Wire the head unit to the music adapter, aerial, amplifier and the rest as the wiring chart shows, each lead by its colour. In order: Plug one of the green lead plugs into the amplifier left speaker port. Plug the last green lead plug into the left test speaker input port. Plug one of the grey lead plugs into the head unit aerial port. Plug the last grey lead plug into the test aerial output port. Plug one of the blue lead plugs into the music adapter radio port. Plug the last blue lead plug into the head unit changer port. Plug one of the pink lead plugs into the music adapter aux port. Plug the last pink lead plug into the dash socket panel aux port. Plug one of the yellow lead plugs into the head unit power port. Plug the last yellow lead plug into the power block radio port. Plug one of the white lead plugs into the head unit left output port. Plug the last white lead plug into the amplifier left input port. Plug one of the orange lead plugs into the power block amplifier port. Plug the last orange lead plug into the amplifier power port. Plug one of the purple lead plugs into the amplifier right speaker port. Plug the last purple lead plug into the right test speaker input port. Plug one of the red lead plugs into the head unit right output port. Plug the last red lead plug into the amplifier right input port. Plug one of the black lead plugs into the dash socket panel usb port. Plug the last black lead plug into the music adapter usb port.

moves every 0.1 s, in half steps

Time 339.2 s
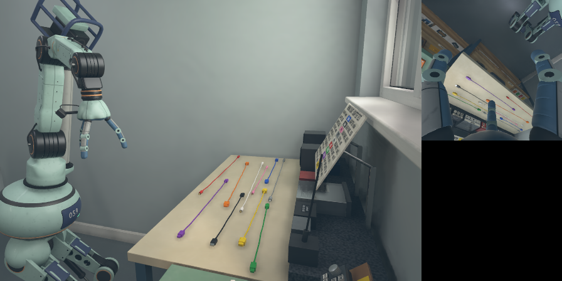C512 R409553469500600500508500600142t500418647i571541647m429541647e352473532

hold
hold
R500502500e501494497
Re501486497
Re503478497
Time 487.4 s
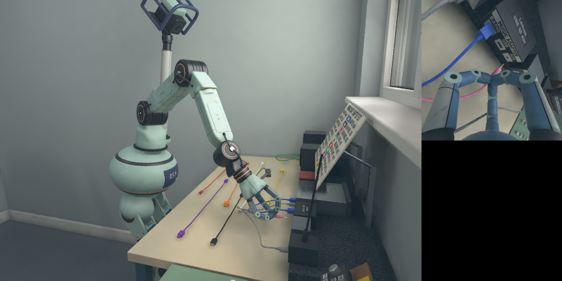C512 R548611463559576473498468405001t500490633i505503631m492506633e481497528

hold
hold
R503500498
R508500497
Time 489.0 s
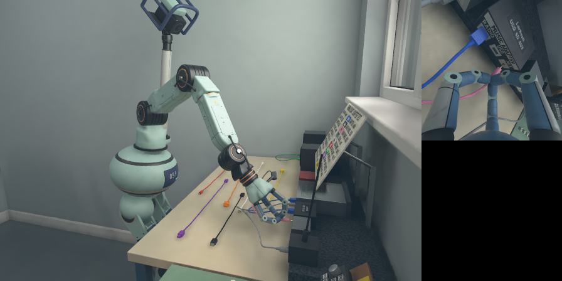C512 R553613460560576473499467406001t500490633i505503631m492506633e483501527

R502502496
R507500496
R511498498
R512498499
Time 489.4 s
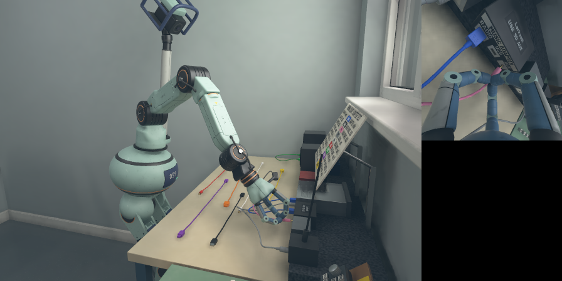C512 R553613460560576473499467405001t500490633i505503631m492506633e483502527

R512498497t500507495i494497496m508494493
R516498494t500508495i494496496m509494493
R516500494i493496495
R516500494
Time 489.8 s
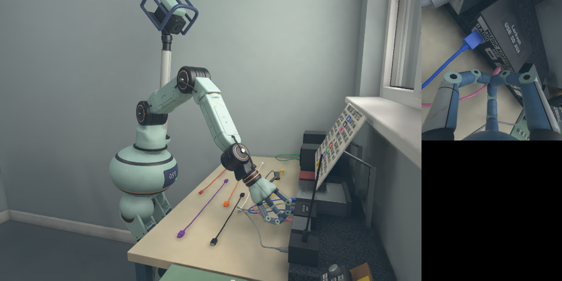C512 R555612459560576473499467405001t500490633i504503630m491506633e484503527

R520502494
R522502493
R520504494
R523504492
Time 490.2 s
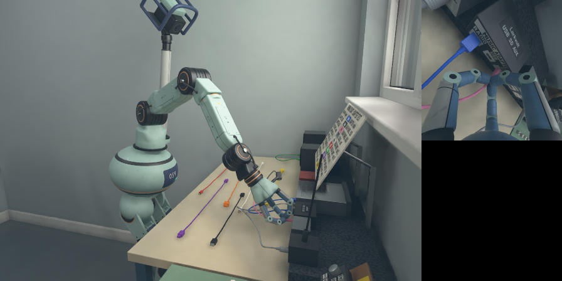C512 R556612459560576473499468405001t500490632i504502629m491505633e484504526

R503504498500500500500
R502502499
hold
hold
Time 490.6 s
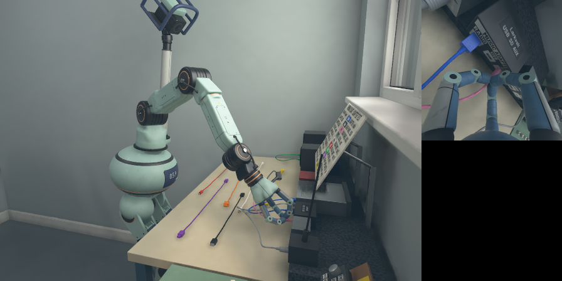C512 R556612459560576473499468405001t500490633i504502630m491506633e484503526

hold
hold
R506502498
R512502497
R516502494t500508495m510494492
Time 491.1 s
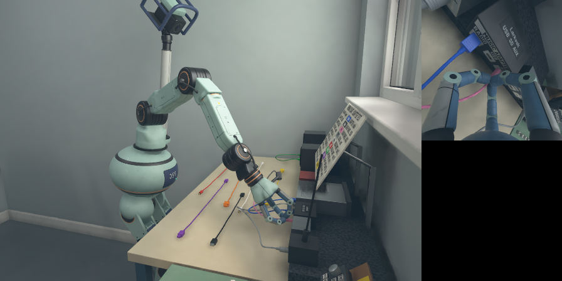C512 R556612459559576473499468405001t500490633i504502630m491506633e484504527

R509502496t500505496i498499498m507496494
R502502499t500499498i505502501m501499497
R500502500t500495500i509505503m496502499
R498502501i510506503
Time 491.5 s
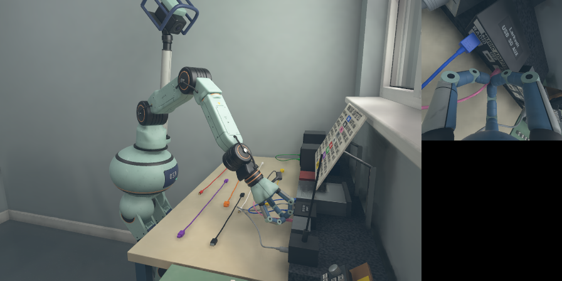C512 R556612459560576473499467405004t500488632i506503629m490506632e484503527

R497500502t500496501i510506504m496502501
R495494503i507504503
R489486505i505503502
R481476508i500500501
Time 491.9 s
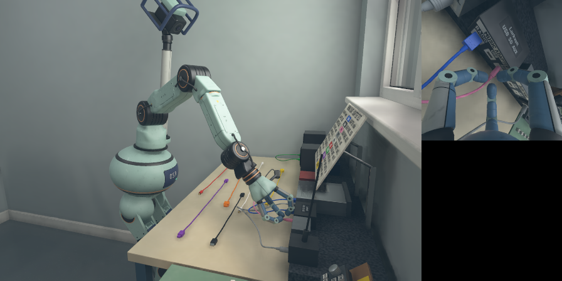C512 R555611460560576473499467405017t500484633i515509633m487508632e484501527

R467460512500492500500i498499500
R456450520500482500500
R459456544501466502500
R473470568501450504500
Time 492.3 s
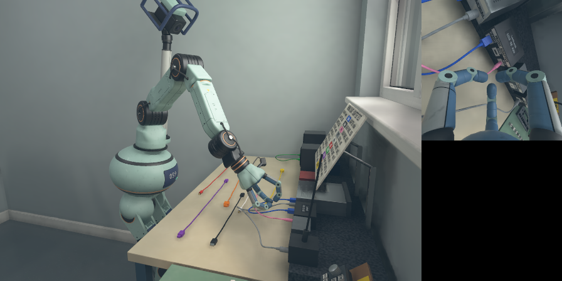C512 R546601467563576485517467407015t500484633i514508633m486508632e477491529

R489484577502442506500
R497494579502440506500
R500500577501440504500
R501500578501438504500
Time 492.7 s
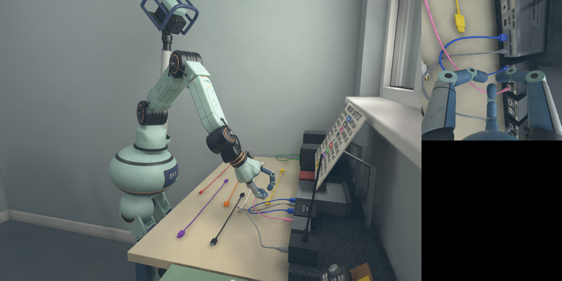C512 R545599485561578512556468424015t500484633i514508633m486508632e476488530

R503500577501438504500
R506502578501438504500
R505504576501440504500
R504508579498440504500
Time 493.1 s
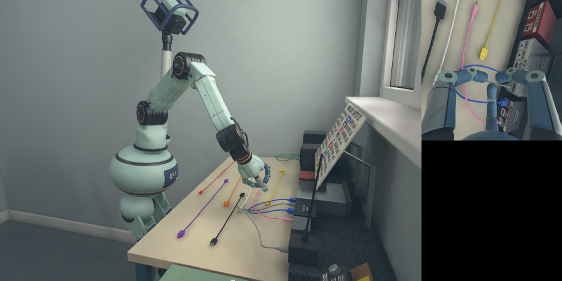C512 R546599501550580534582469452015t500484633i513508633m486508632e480490532

R505518580498440504500
R507526579499442503500
R506534570499448503500
R504540560499458503500
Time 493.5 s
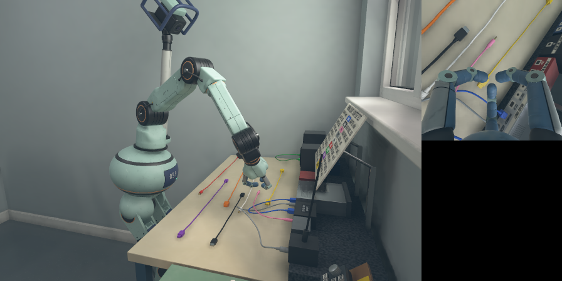C512 R546606520528581551595471495015t500484633i513508633m486508632e487494535

R502542547498476501500
R502536532500492500500
R499520517
hold
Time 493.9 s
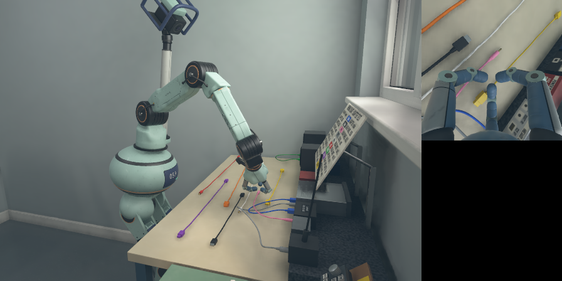C512 R546612526524581553596471502015t500484633i513508633m486508632e491498536

hold
hold
R501510516
R502522535498500501500
R500526543
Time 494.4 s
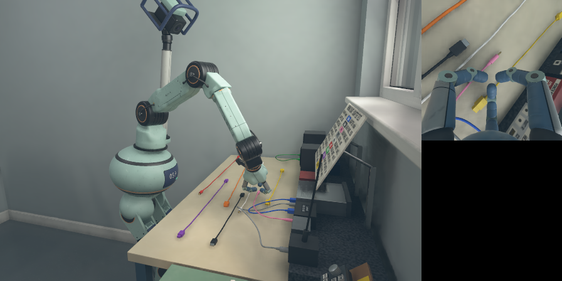C512 R546615529524582553596471502015t500484633i513508633m486508632e492498538

R499524542
R500522526
R503522512
R502518506
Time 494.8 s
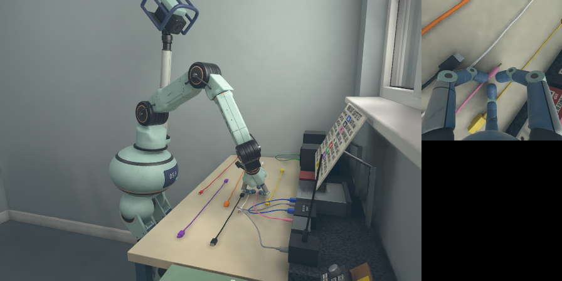C512 R546620536523582552596471502015t500484633i513508633m486508632e494499539

R501514502t500505500i495497500m504498500
R500508500
R500506500t500505500i495497499m504498500
R503506501t500505500i495497499m504497500
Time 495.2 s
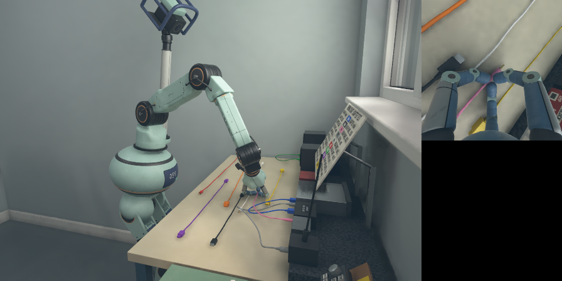C512 R546621536523582552596472502007t500488633i510506633m489506633e494500539

R503508501t500505500i498498500m504497500
Rt500502499i497498499m503498498
Rt500504496i494496496m506496495
Rt500505496
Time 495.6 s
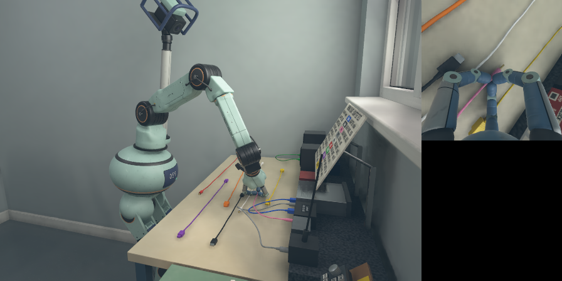C512 R546621536523582552596472502005t500489633i508505632m491505634e495500539

Ri493496496m507496495
R503504501i494496497
R502490499t500506496i494496497m508495494
R502472499500500500500
